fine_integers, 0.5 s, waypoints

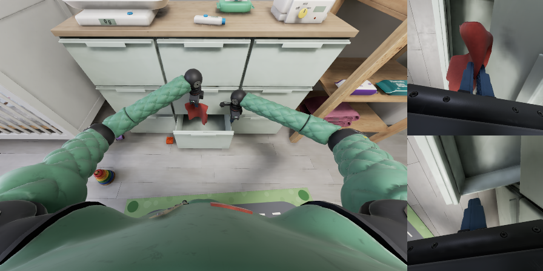R 735 -197 321, 4 0 -100, 100 -1 4, 0. L 755 40 452, 20 -3 -98, 97 -16 20, 8. Base. Head 0 56. Camera 131 -1 1045, 55 0 -83, 0 -100 0
73528,-19731,32107,22146,21874,460,0,75451,3972,45186,22690,19287,1973,768,0,0,0,-25,9769

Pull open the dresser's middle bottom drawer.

73522,-19730,32099,22141,21870,444,0,75531,3906,45209,22634,19333,1978,681,-40,10,0,-25,9769
